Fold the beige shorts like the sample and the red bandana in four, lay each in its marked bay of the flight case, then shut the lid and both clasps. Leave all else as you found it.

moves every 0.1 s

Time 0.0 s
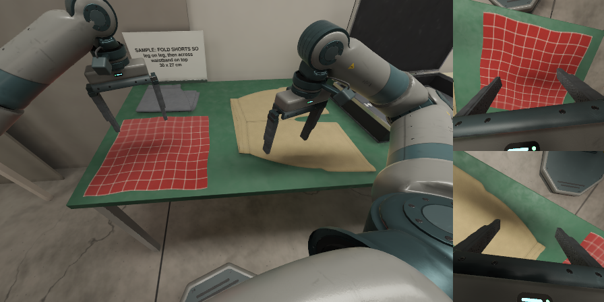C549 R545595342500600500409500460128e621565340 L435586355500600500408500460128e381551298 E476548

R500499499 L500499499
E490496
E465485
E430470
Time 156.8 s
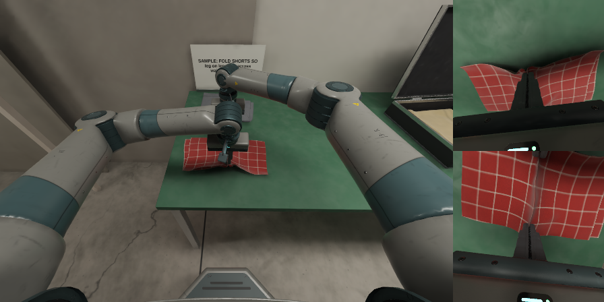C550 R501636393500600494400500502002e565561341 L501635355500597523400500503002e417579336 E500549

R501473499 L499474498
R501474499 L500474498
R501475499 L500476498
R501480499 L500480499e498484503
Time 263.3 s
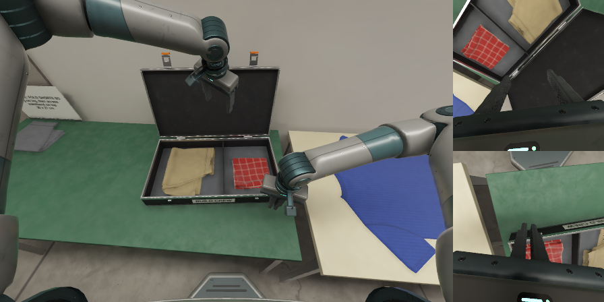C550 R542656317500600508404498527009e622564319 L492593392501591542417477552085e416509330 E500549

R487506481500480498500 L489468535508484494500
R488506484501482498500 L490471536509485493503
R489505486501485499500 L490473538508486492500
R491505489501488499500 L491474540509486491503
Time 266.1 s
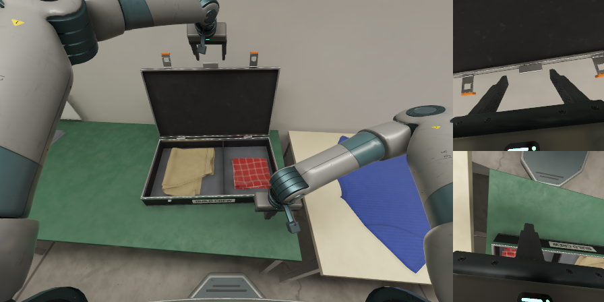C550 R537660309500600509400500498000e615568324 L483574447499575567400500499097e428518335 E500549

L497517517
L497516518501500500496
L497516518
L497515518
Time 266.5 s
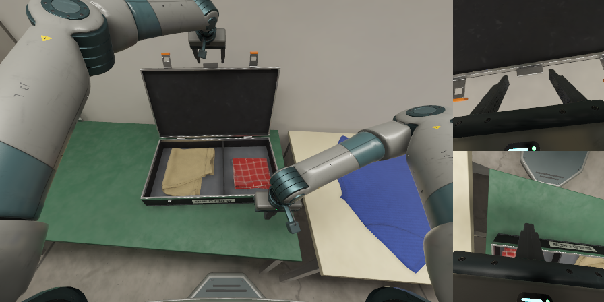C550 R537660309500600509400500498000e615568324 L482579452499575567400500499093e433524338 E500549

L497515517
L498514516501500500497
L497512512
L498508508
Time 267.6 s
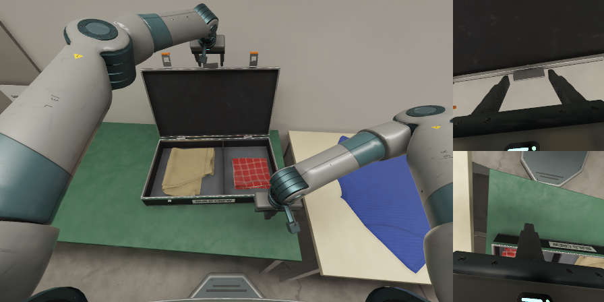C550 R537660309500600509400500498000e615568324 L482585460499574567400500499090e440532340 E500549

L499498497
hold
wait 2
L498499497500500500493
L497499497
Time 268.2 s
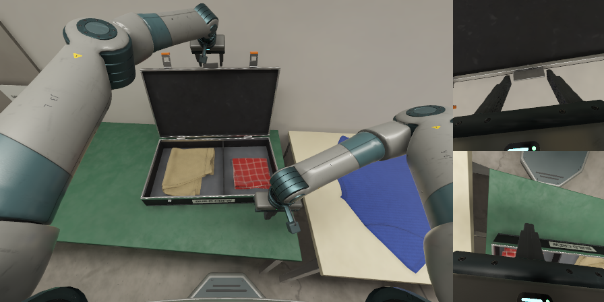C550 R537660309500600509400500498000e615568324 L482585459499574567400500499083e439532340 E500549

L497499497500500500493
hold
L498499498500500500493
hold
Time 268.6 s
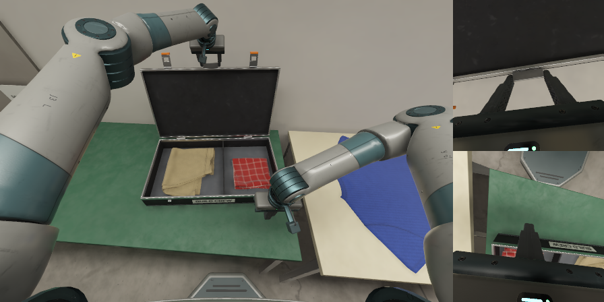C550 R537660309500600509400500498000e615568324 L481585459499574567400500499070e439532340 E500549

L499499498500500500493
hold
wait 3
L499498496
L499498493
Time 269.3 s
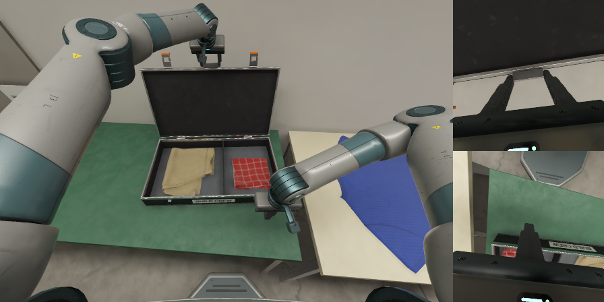C550 R537660309500600509400500498000e615568324 L481585459499574567400500499070e439532339 E500549

L499496486
L499495479e485487497
L499494471
L499493465
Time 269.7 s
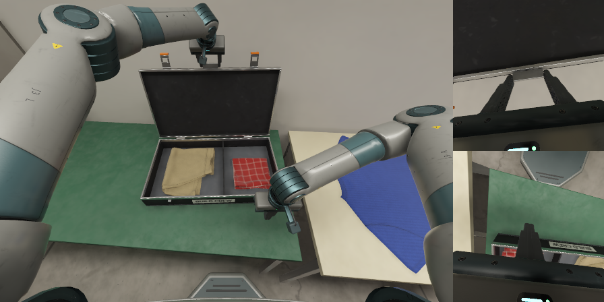C550 R537659309500600509400500498000e615568324 L481584453498573568400500498070e434527338 E500549

L499494458498501499500
L499495453
L499496450e471479490
L499498449498501500500e474479489
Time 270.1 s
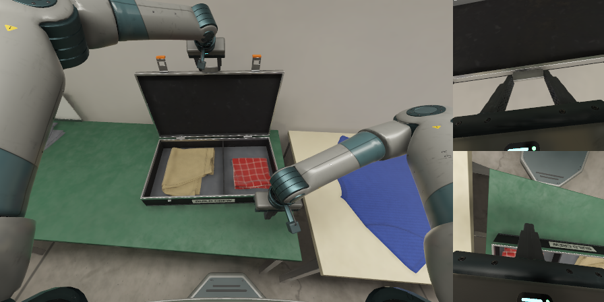C550 R537659309499600509400500498000e615568324 L482582442498574568400500498070e423520335 E500549

L499500448
L499502448
L499504448
L499506449e481489491
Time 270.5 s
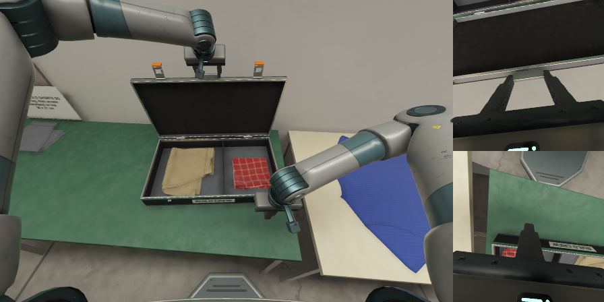C550 R536659309499600509400500498000e615568324 L482583424498574567400500498070e415513332 E500549

L499508450e484491492
L498510450e485492492
L498512450499501500500e486496494
L498514451e488497495
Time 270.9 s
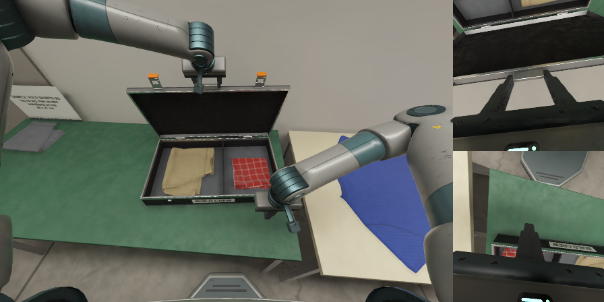C550 R536659309499600509400500498000e615568324 L482585411498574567400500498070e410510329 E500549

L498516452e489500497
L498518453500501500500e492502498
L497520454501501500500e493505500
L497522455502501500500e495507501
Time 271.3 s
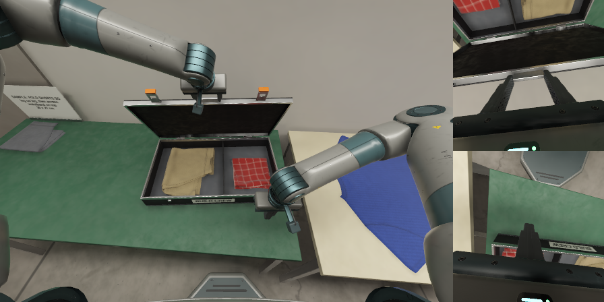C550 R536659310499600509400500498000e614568324 L483592394498573568400500498070e407509328 E500549

L497523457502501500500
L497525458502501500500
L497524462502501500500
L497523466502501500500
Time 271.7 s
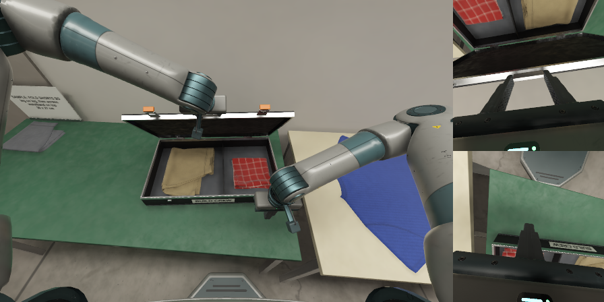C550 R536659310499600509400500498000e614567324 L483598382499571570400500498070e407512329 E500549

L496520472e504512506
L496517478501500500500
L496513484501500500500
L496509489
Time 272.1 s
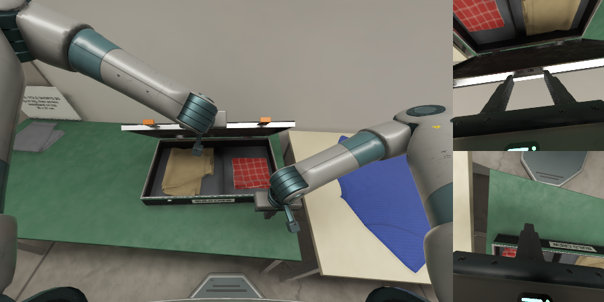C550 R536659310499600509400500498000e614568324 L483604374499570571400500498070e409515331 E500549

L495505495
hold
hold
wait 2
L495501499
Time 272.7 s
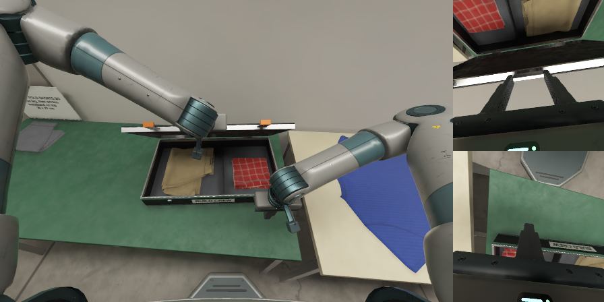C550 R536659310499600509400500498000e614568324 L483605373499570572400500498070e410516332 E500549

L495502498
L496505495501500500500
L496507492
L496511489
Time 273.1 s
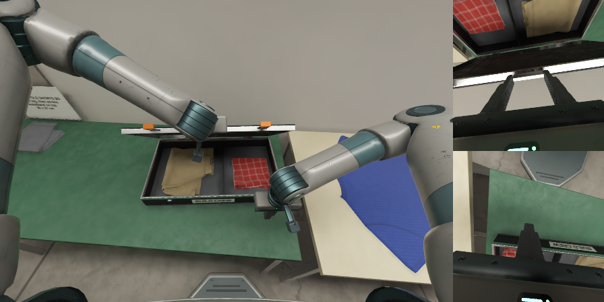C550 R536659310499600509400500498000e614568324 L483606371498569572400500498070e410517332 E500549

L496513486502500500500
L497517482
L497521479503500500500e512520509
L497526476504500500500e516525511
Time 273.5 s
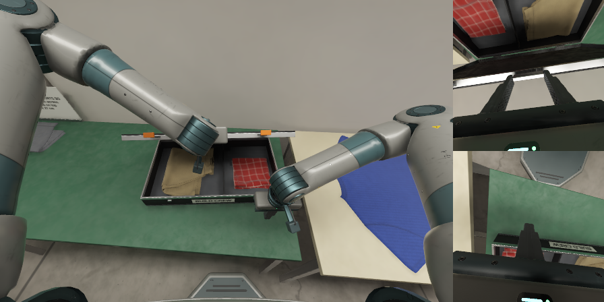C550 R536659310499600509400500498000e614568324 L483611366498568573400500498070e413522334 E500549

L498529474505501500500e520531512
L498532472506501500500e523539513
L498535472506500500500e527544513
L498537473506500500500
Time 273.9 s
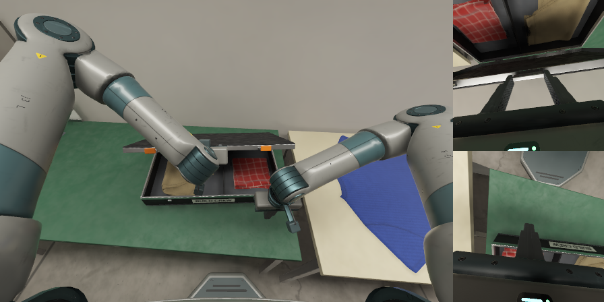C550 R536659310500600509400500498000e614567324 L484621357499563577400500499070e421533338 E500549

L498538474506500500500
L498539475506500500500e526554507
Re501500499 L498540477506500500500e527554505
L498541478506500500500e526555501
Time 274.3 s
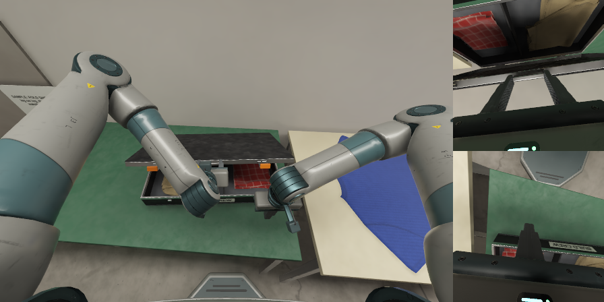C550 R536659310500600509400500498000e614567324 L484631350499559581400500498070e430549341 E500549

L499541480506500501500e516560499
L499543481506500501500e503570494
L499543483505501500500e491575488
L498544485505501500500e491570485
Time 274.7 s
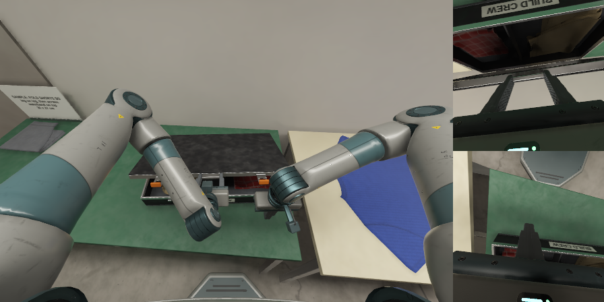C550 R536660310500600509400500498000e614568324 L484647343498554584400500498070e434571340 E500549

L498544487505500500500e507551488
L498543489505500500500e524533491
L498542490505500501500e533523493
L499540492504500501500e529521493
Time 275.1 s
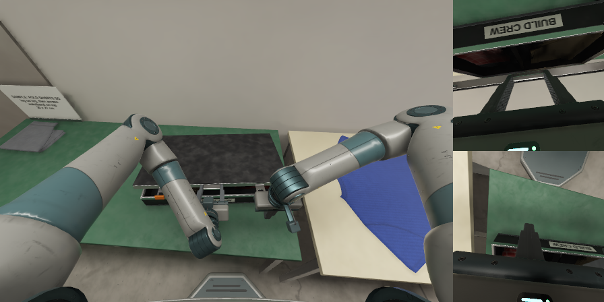C550 R536659310500600509400500498000e615568324 L484661340499549587400500498070e439585337 E500549

L499536494504500501500
L499531496503501500500
L498526497503501500500e497525490
L498522498503501500500e491524490
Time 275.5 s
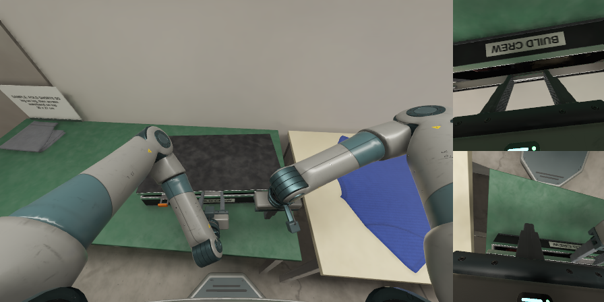C550 R536659310500600509400500498000e615568324 L484671338498546589400500498070e443593333 E500549

L498517498e489521491
L498512499e488517492
L498507499e488512494
hold
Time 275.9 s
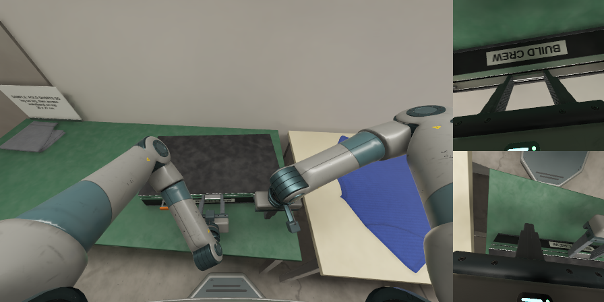C550 R536659310500600509400500498000e615568324 L484677337498544590400500498070e440600330 E500549

hold
hold
L499499500
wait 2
R499500501
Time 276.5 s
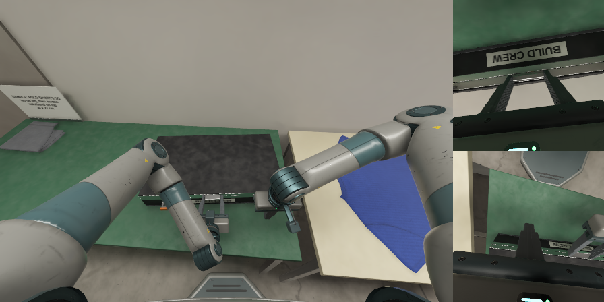C550 R536659310500600509400500498000e615568324 L484677337498544590400500498070e439601330 E500549

R498500503
R498502508
R496503513
R496506518
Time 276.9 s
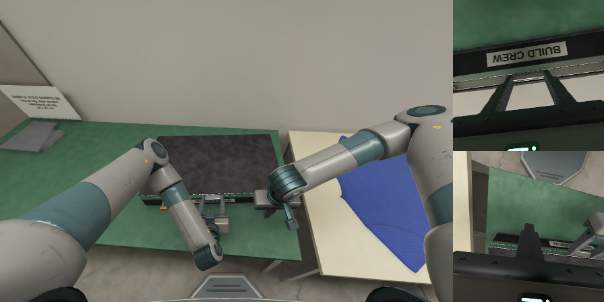C550 R536660312500600509400500498000e615568324 L484677338498544590400500498070e439601330 E500549

R495509521e496497503
R495513523
R496515523
R496519522
